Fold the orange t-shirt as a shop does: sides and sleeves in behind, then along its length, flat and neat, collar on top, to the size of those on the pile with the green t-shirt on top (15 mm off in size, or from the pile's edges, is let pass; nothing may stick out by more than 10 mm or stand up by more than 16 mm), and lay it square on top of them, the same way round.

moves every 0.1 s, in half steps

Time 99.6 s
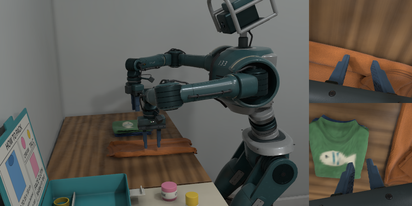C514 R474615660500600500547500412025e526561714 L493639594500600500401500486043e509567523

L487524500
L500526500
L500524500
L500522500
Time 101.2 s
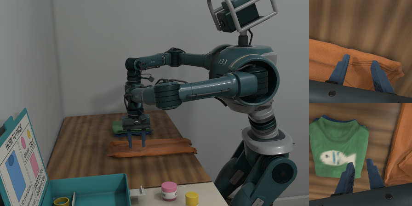C514 R474614660500600500547500412025e526561714 L476637593500600500401500486043e508567526

Re499502497 L437516492e496514522
L465518496e499514515
L490526498e498510510
L500530500
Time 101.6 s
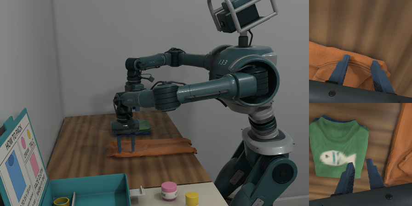C514 R474614660500600500547500412025e526561714 L468642591500600500401500486043e507570530

L497524501
L500520500
L503516499
L500510500
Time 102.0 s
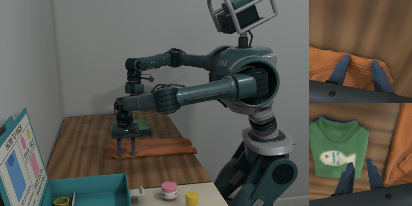C514 R474614660500600500547500412025e526561714 L467646591500600500401500486043e507572530

L500502500
L500490500
L500476500
L500466500
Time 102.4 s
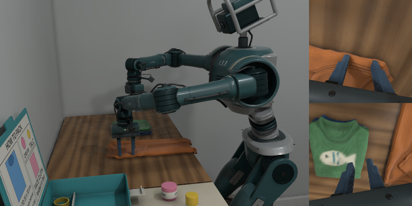C514 R474614660500600500547500412025e526561714 L467644591500600500401500486043e507571530

L498458499
L487452495
L476450491
L482470491
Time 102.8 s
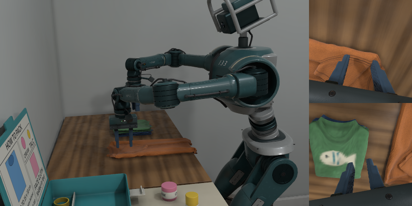C514 R474614660500600500547500412025e526561714 L465634590500600500401500486043e507567529

L492488497
hold
hold
hold
R501500498
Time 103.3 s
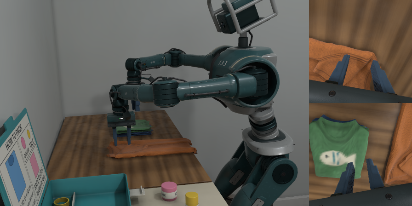C514 R474614660500600500547500412025e526561714 L464633590500600500401500486043e507566529

R503502491496502499500
R507504481491504497500
R510506472485508494500e500502500
R516508463479510492500e502500501
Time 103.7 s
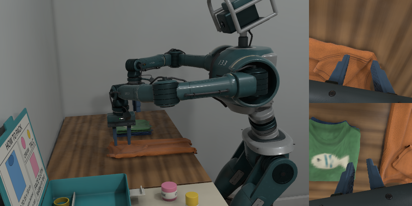C514 R476615655503600491543491410025e526562714 L464632590500600500401500486043e507566529

R519506456474514490500e503504503
R519502447471518487500e502508501
R523498438466522483500e501508503
R523494432463526480500e503508503 Le501500498
